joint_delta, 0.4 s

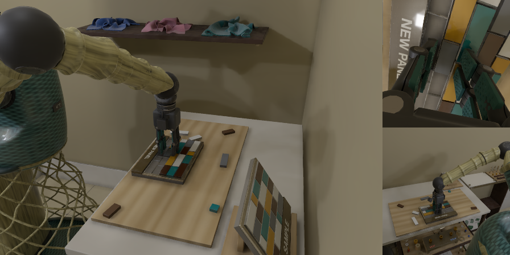R joints 121 31 53 118 -73 -61 -6, 625 -65 54, -1 0 -100, 98 -18 -1, 36. Torso joints 586. Base. Camera 835 -987 617, -12 88 -46, 99 13 -2

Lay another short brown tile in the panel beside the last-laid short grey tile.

R515525504513507484494500 B500500500
